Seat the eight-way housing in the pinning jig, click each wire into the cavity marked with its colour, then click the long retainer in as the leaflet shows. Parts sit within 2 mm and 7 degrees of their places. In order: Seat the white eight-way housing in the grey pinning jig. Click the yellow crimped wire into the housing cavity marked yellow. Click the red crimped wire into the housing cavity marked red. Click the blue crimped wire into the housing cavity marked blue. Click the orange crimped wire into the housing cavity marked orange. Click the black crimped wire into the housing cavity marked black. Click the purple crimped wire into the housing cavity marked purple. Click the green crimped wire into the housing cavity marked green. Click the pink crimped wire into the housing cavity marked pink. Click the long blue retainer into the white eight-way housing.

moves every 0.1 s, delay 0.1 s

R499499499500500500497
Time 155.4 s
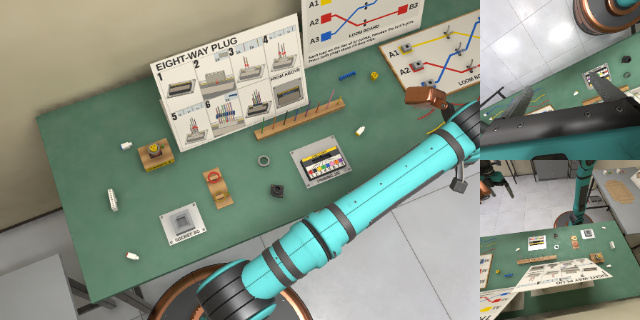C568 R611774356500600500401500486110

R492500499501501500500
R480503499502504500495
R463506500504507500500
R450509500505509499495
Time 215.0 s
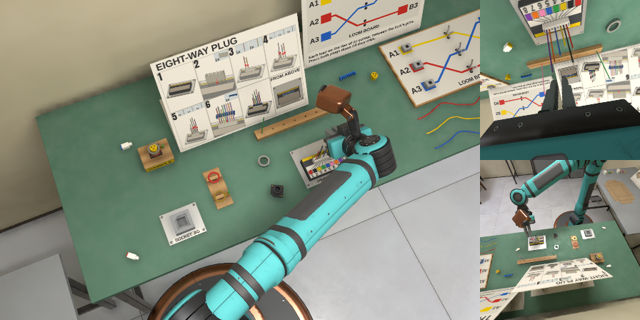C568 R557808399473573563408500461009

R439503503503500500504
R436504503503500500500
R437505503503500500500
R441505505503500501500
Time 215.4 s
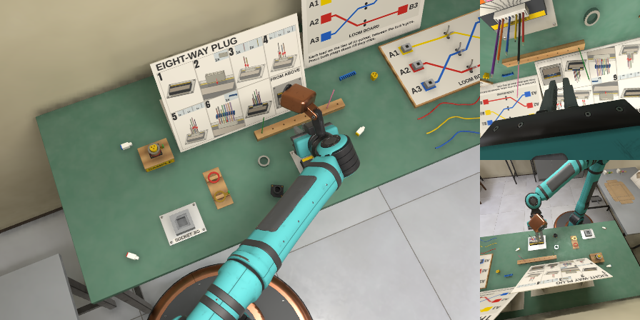C568 R534809401474571565408501461013

R448506508
R460507515502499501500
R471507521501499500504
R481507524
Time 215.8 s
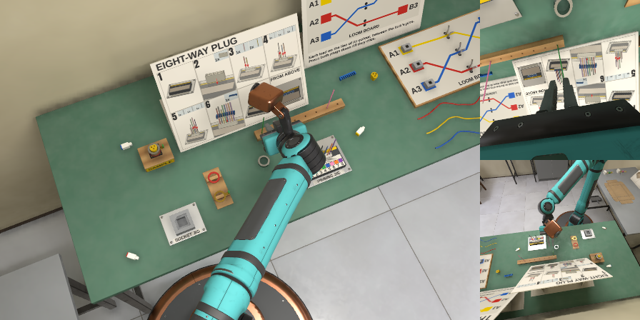C568 R519812406473570567408502461017

R487506522501500500497
R493503514
R497501506
R499499501
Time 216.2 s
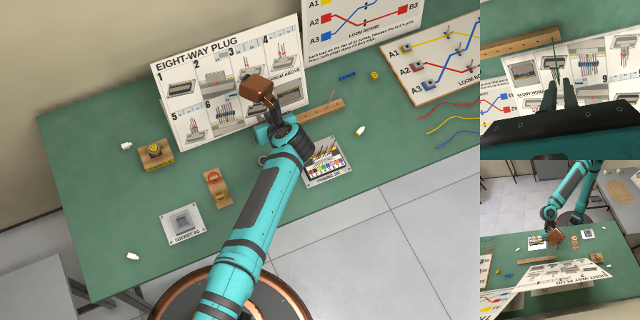C568 R515814412473569567408502461014

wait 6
R501499499
hold
hold
hold
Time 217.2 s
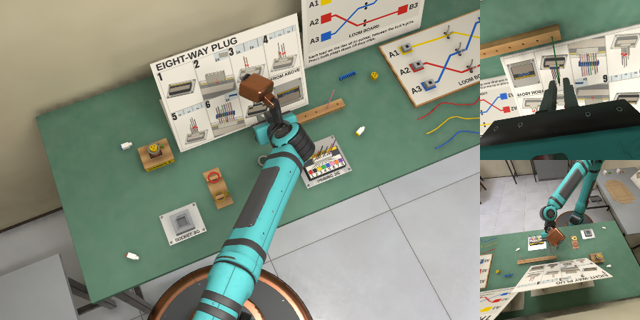C568 R516814412473569567408502461014

R500499499500500500486
hold
hold
hold
R499498499
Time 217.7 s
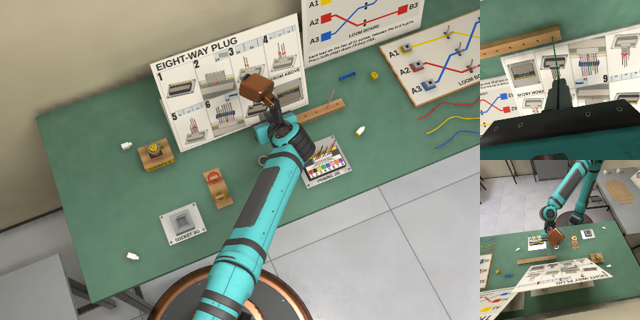C568 R516814412473569567408502461002

R499496499
R500493499
R500489499
R500485499
R502478498
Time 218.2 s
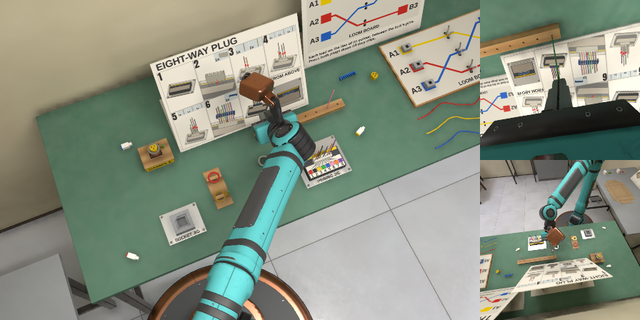C568 R516812412473569567408502461002

R507473497
R525476494499500500500
R544485491498500500500
R559493489497500500500
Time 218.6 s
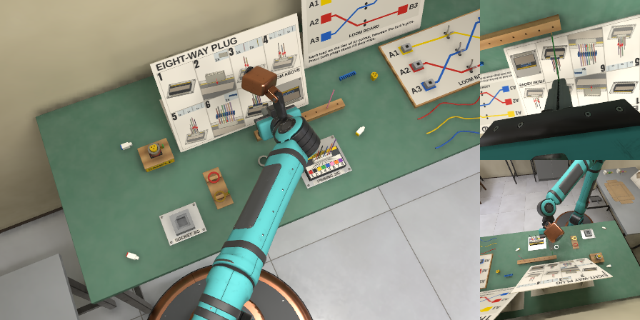C568 R518804411473569567408502461002

R563496488497500500500
R563496486497500500500
R560497483497500499500
R550498476
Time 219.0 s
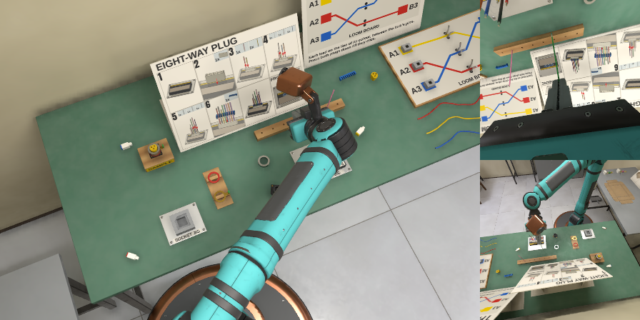C568 R543802407473572564408500461002

R538500470
R525501467
R516502469
R509505478
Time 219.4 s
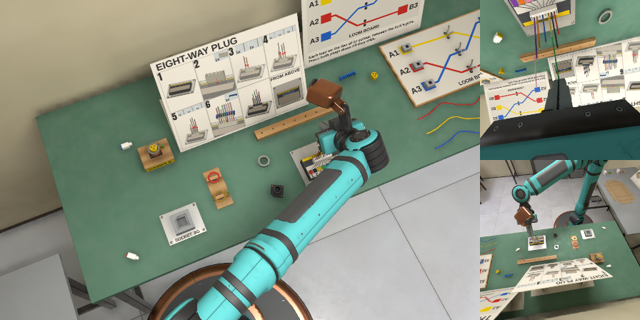C568 R556802396473573563408500461002

R504508488
hold
hold
hold
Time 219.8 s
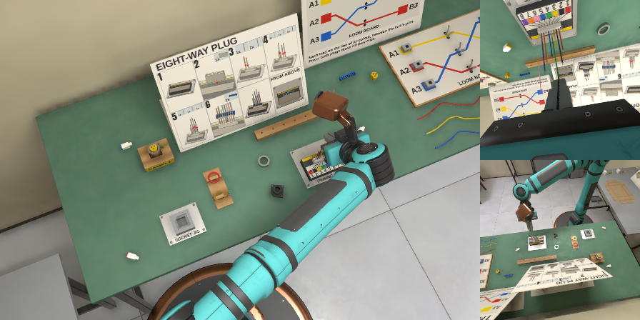C568 R558805392473573563408500461002

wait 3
R499499498
R499500498
R499501498
R499503499
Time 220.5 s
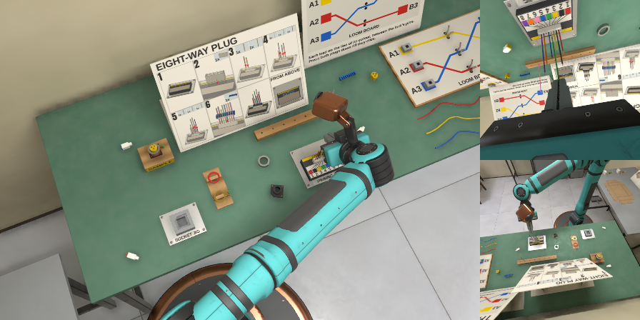C568 R558805392474573563408501461002

R500504499
R500505499
R500505499
R499506499
